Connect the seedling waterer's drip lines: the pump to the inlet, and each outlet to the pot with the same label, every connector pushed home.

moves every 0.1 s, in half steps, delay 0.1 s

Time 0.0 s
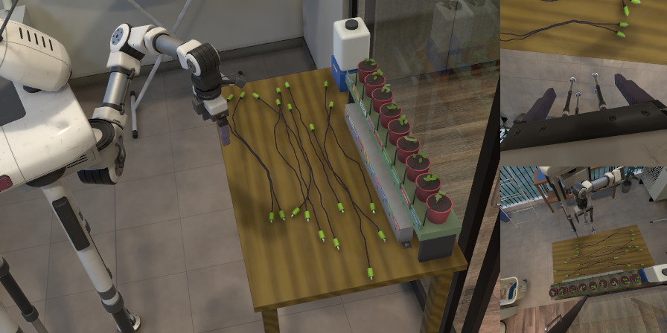C545 R454767553499600501548501412110e395735616

hold
R500496500
R500486500e500486500
R500472500e500470500
R500458500e500458500
R500450500e502454499
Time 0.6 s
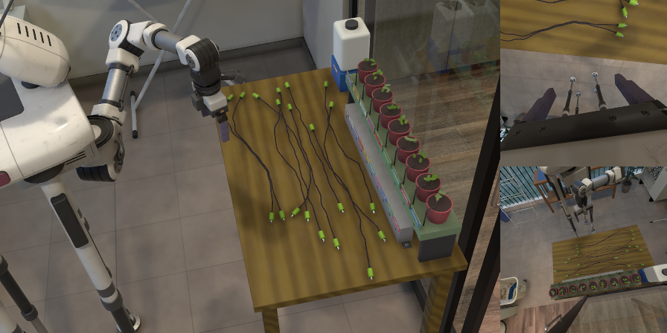C545 R455763553499600501548501412110e395732616

R500446500e501452497
R500452500e501456497
R500462500e500462500
R500464500e500462500
R500462500e500460500
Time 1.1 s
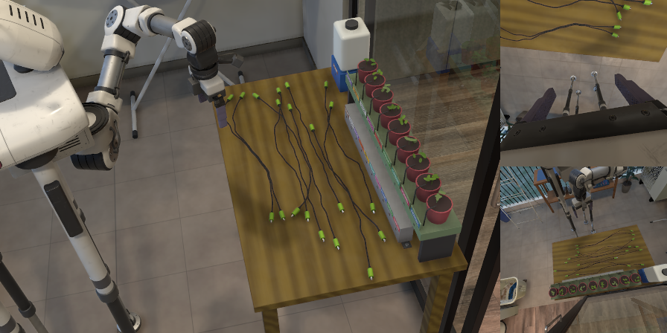C545 R455750553499600501548501412110e395720615

R500460500e500460500
R500460500e500460500
R500460500e500460500
R500460500e500460500
R500462500e500460500
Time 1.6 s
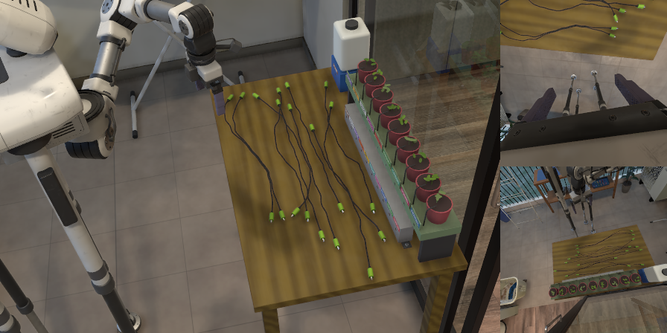C545 R455740553499600501548501412110e395710615

R500466500e501462502
R500476500e499468503
Re499482503
R500498500
hold
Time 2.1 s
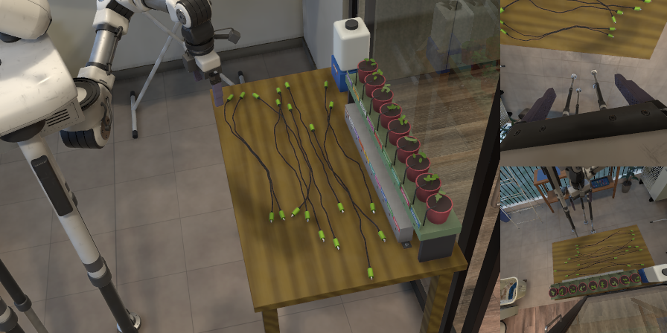C545 R454734553499600501548501412110e395701616

hold
hold
B501500500
B509500500
B524500500
B540499500
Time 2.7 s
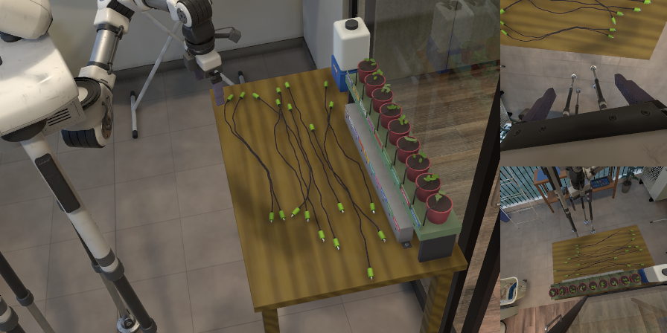C545 R456733554500600501548501412110e396701616

B550499499
B552499499
B547499499
B535500500
B518500500
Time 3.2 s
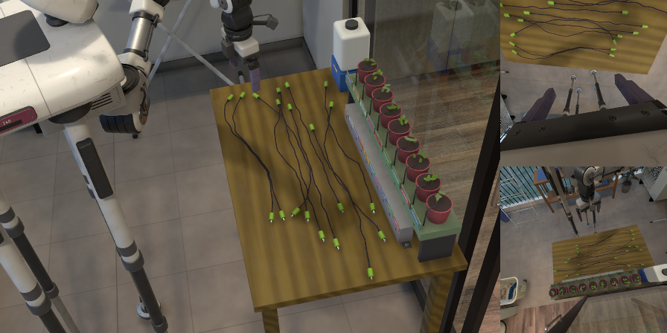C545 R479734565499600500548501412110e418701627

hold
hold
hold
hold
hold
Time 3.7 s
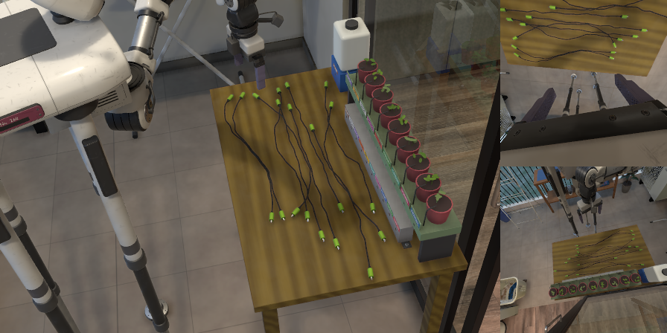C545 R481733566499600501548501412110e422701629

hold
hold
R499502498
R499506491495496503500
R495510477487492506500e501502502
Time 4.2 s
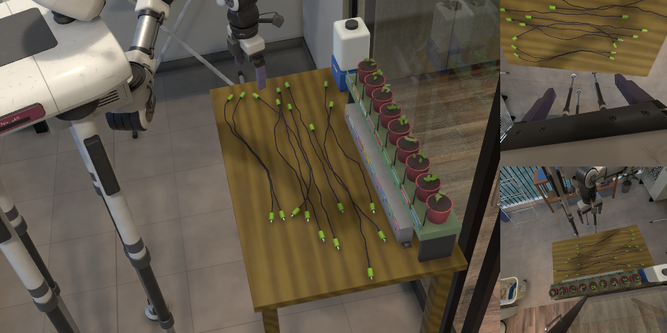C545 R481734566499600500548501412110e422701629

R490516463481488510500e499504503
R483522449474482515500e499506503
R479524435468474521500e502510503
R477520422463468527500e503510505
R475514411455460534500e503512505
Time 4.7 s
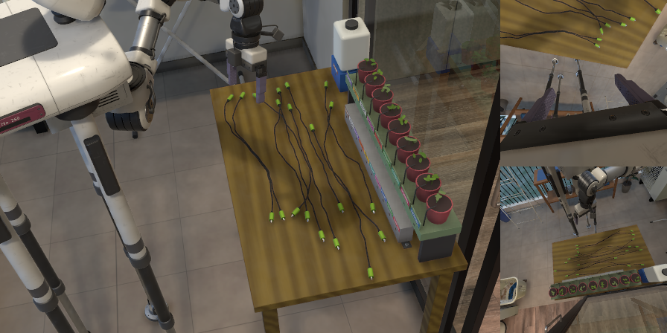C545 R477739553488597477563490423110e422702630

R475504404452452544500e502514506
R477490400450444555500e503518508
R488478398449436565500e504518507
R503466402451430575500e503518508
R522458414453426588500e503520508
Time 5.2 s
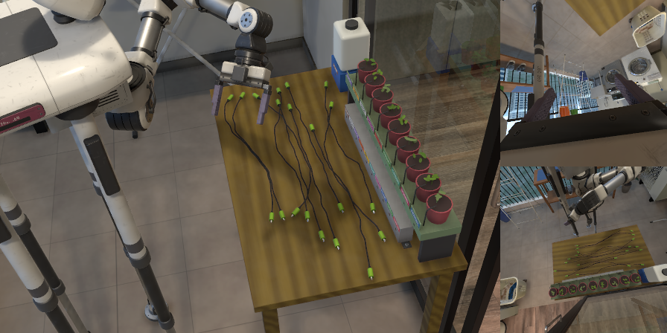C545 R472737527473566430594504467110e423705631

R545456430453422600500e503522508
R569462448457420610500e501522509
R589478468460422617500e502526511
R606502490462422623500e501524509
R621534516465420626500e495522511
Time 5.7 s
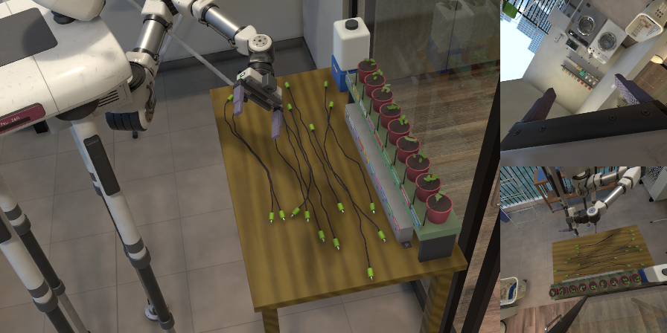C545 R489729513499515401556582511110e424710633

R623570538470420625500e494518509
R612604558472420624500e494516506
R587632570475424622500
R556652578480428619500
R525662577483432612500
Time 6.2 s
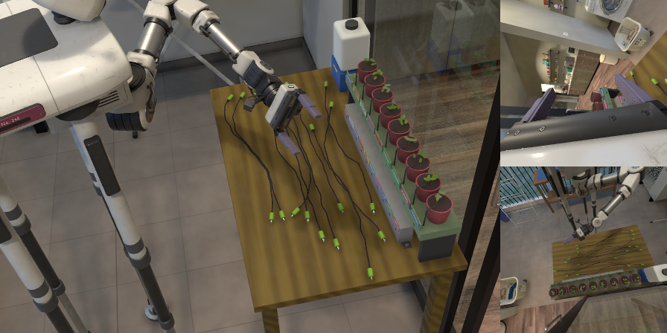C545 R516753526552520417446583486110e424715634

R495662575487436604500e494514506
R470652570494444593500e495506503
R455636570502452580500e494500502
R450614569510462566500e493496500
R448592563512470552500e491494501
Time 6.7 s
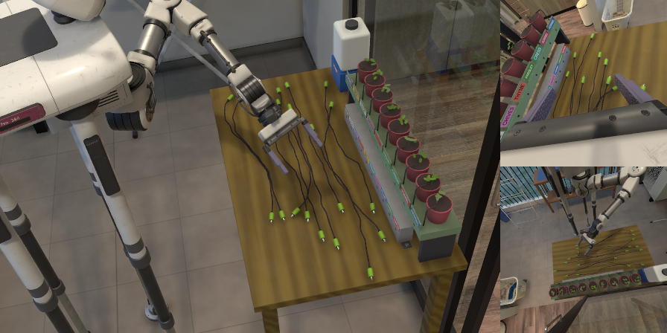C545 R511793545554563445420518443110e422718636

R450572552512478540500e493494500
R459552539510484529500e494496502
R470534527507490522500e499496498
R484518515503494512500
hold
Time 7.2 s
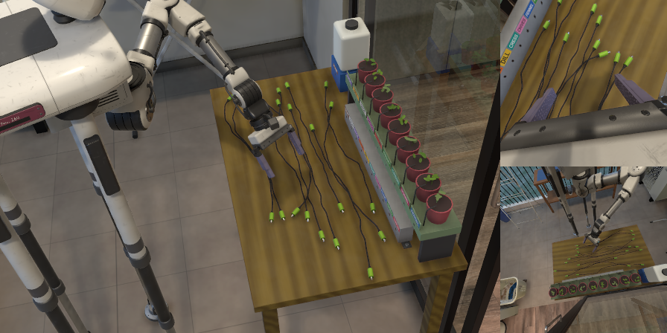C545 R500808557540581458428500431110e420717636

hold
R500500500
hold
R503500498500502500460
R514500493500502500460
R529500486501504502460
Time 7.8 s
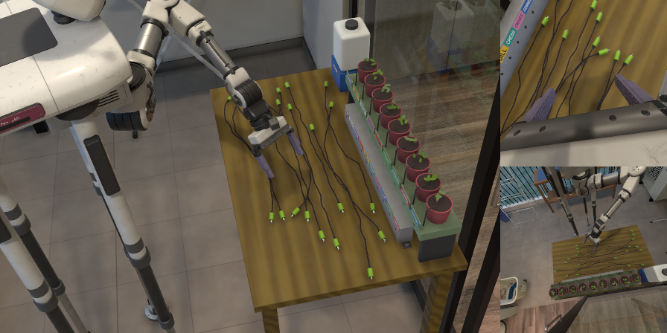C545 R501808557540582458428500431110e420717636

R550500477501506502460
R570500468500508500460
R584500464500508500460e581524478
R589500461502508499460e586524470
R592500458502510499460e583528467
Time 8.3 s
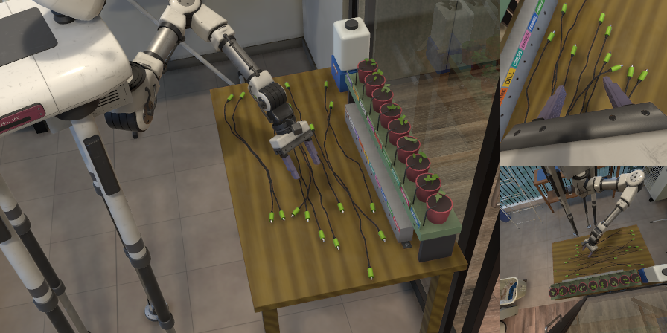C545 R518808549537582456424499435070e435721632

R592502458500510500460e580536464
R591506459500510500461e574544463
R591514459500510500500e574544456
R589524461502508499500e570552454
R583534462502508499500e565552450
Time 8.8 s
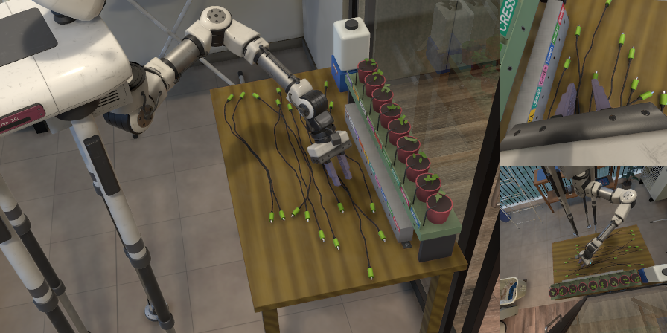C545 R542810538532582453418500443030e456731622

R568542469500508500500
R552544478499506498500
R534534487499504498500
R519524492
R508512497502502499500
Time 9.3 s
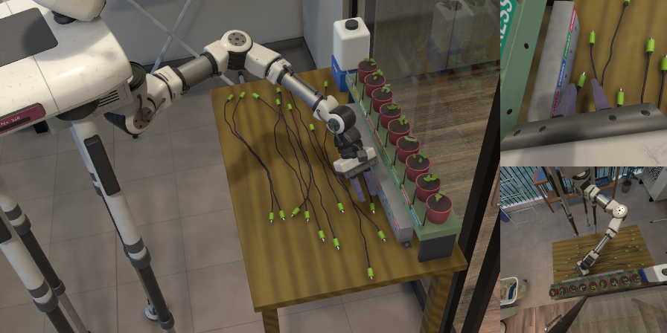C545 R557820532529582451415500448029e469745611

hold
hold
hold
hold
R503504498500498500497
R507508496
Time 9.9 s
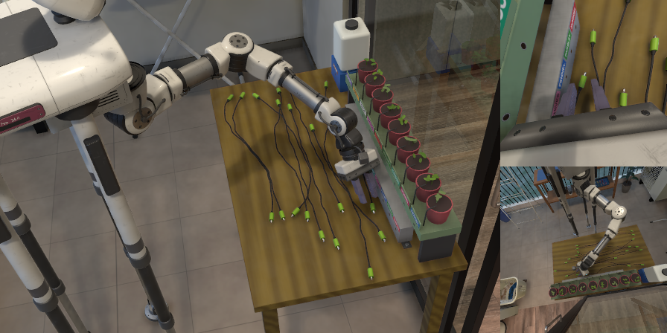C545 R557821532530582452414500448029e470747610

R507516493498496501500
R509522492e506508491
R507520496499498498500
R503514498
R500512500
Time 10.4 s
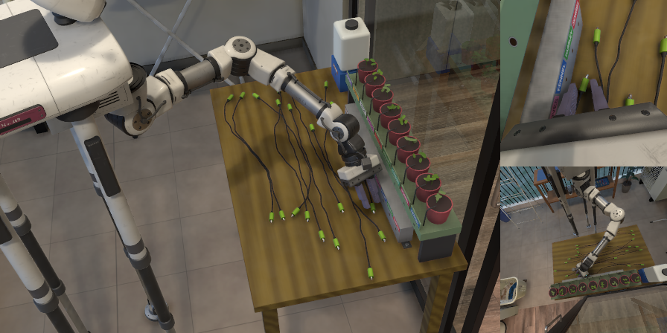C545 R559825530531582452416500446026e472749608

R502512499
R502508499
R500502500
hold
R500500500500500500475
hold
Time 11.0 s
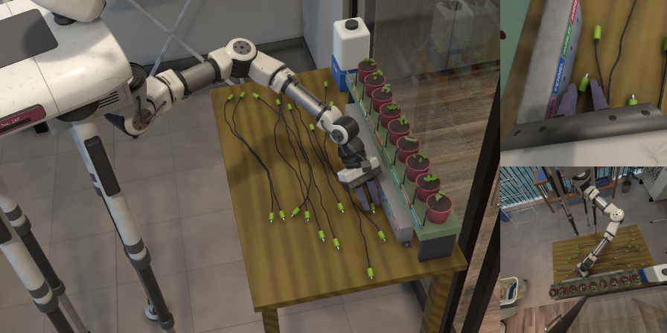C545 R559827530531582452416500446026e472750608

hold
hold
hold
hold
hold
hold
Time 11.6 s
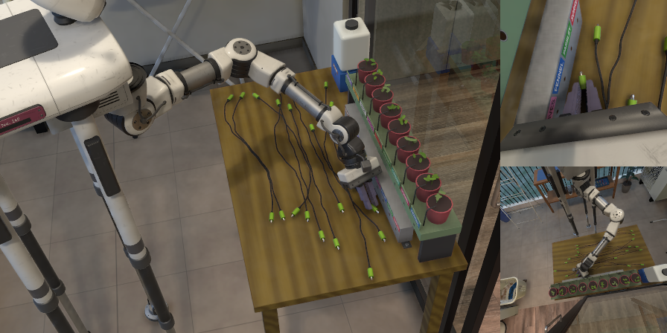C545 R559827530531582452416500446012e472750608

R500486500500496500500
R500466500500492500500
R500440500500484500500e497440507
R499420503500476500500e494416506
R497406509501468502500e489400505
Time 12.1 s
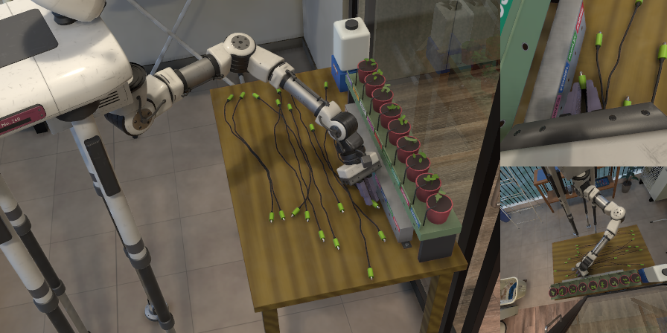C545 R559820530534582453419500441012e471744609

R492402517501466502500e481394503
R485410539500464500500e464396511
R475428560500464500500e449412524
R465456581500464500500e439458545
R460480591500464500500e431502562
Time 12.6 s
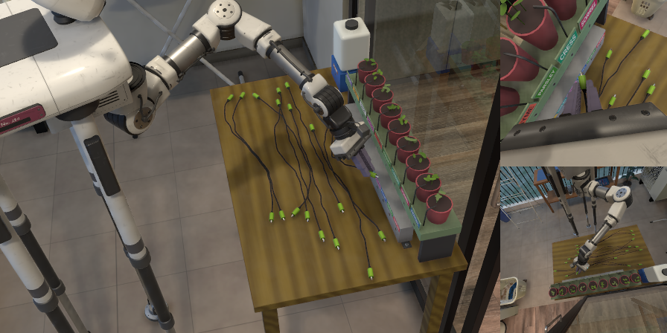C545 R556797538547582466441500419012e464717612

R458502597498462501500e431510560
R458512597498462501500e436496545
R458518597500464500500e439488535
R461522597500464500500
R470532596500464500500
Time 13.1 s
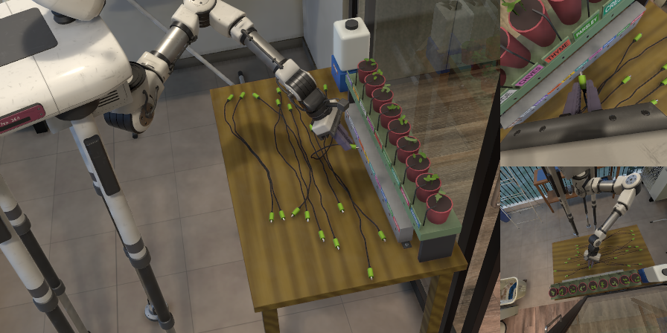C545 R544797563555582483471500404012e446716625

R479546593500464500500e466528525
R495562583501464502500e486542519
R508570574501464502500e503556512
R517572558502466499500e516564506
R521566543502472499500e522558500
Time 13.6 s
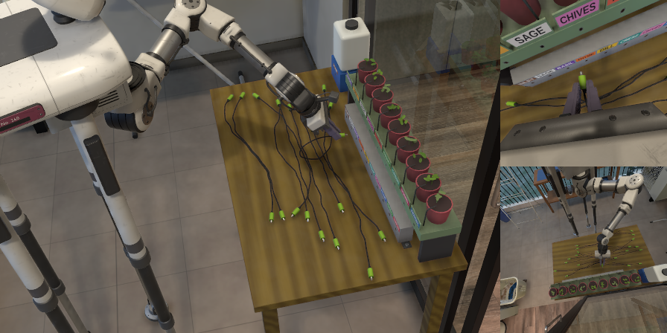C545 R540810586557582502504500400012e439725632

R520550527500482500500e519544497
R515532516e512526497
R507516507
hold
hold
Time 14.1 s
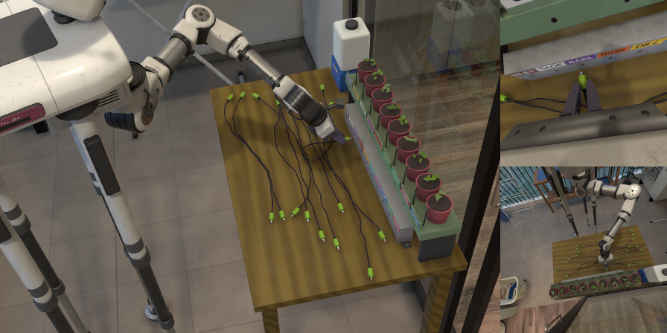C545 R544822594556582510518500402012e443735631

hold
hold
hold
hold
hold
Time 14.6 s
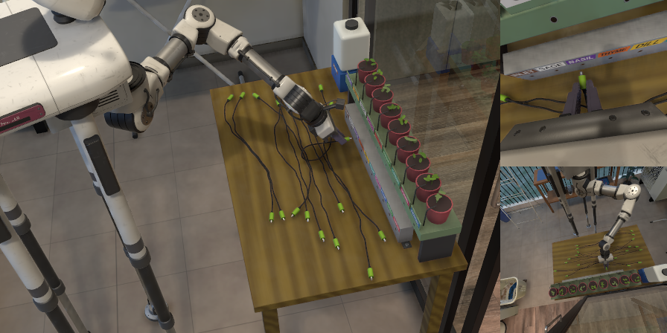C545 R544822593556582510518500402012e443735631

hold
hold
hold
hold
hold
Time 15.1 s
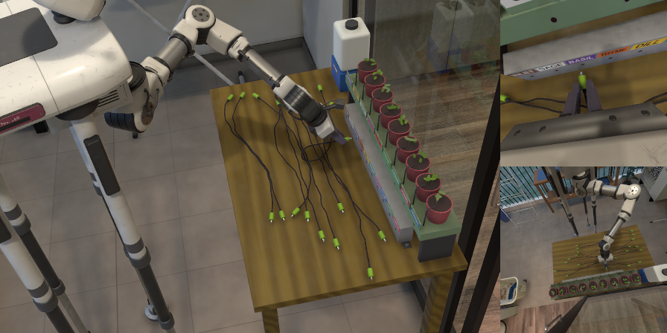C545 R544821593556582510517500402012e443735631

hold
hold
hold
hold
hold
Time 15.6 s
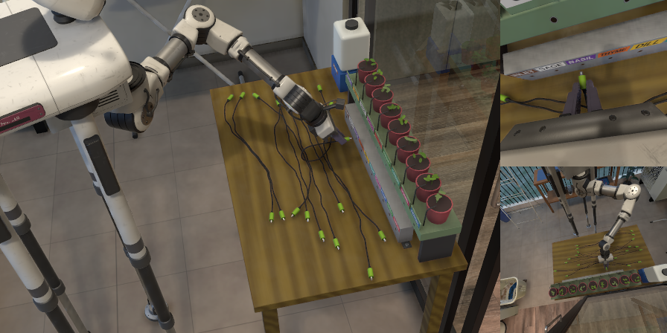C545 R544821593556582510517500402012e443735631

hold
hold
hold
hold
R507500496
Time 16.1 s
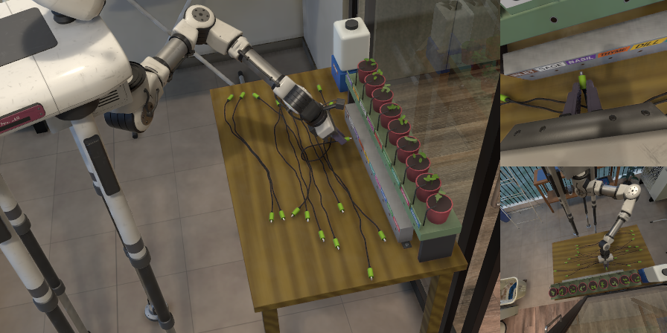C545 R544822593556582510517500402012e443735631

R514498493
R517498493
R513500498
R513500501
R514500503
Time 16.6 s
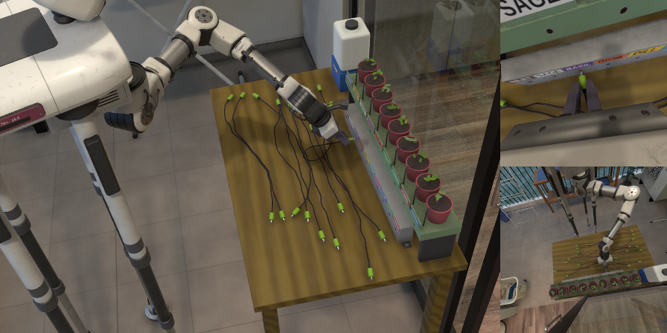C545 R547821592556582510517500402012e445735630

R514500503502500499500
R515500505
R514500503
hold
hold
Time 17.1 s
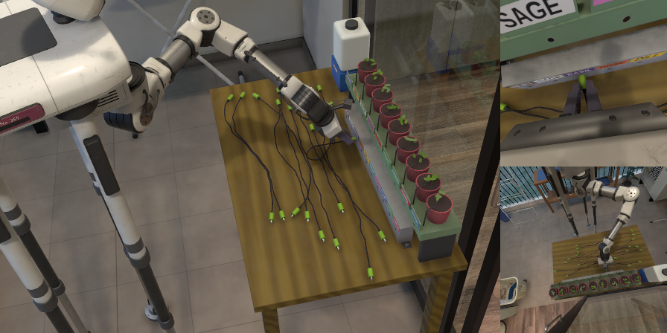C545 R550821593556582510517500402012e447736629

hold
hold
hold
R511500502501502497500
R515500505
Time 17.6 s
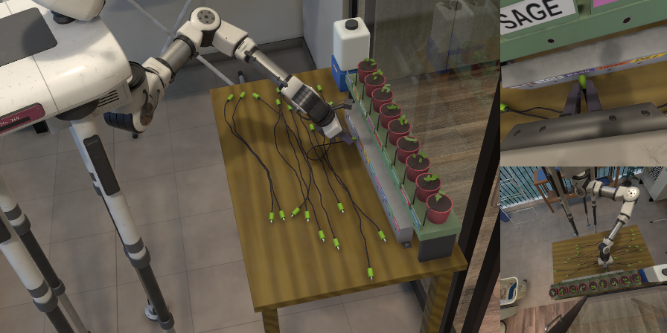C545 R550821593556582510518500402012e447736629

R512498504499500496500
hold
R507500503501500497500
R501500502502500499500
R498500501
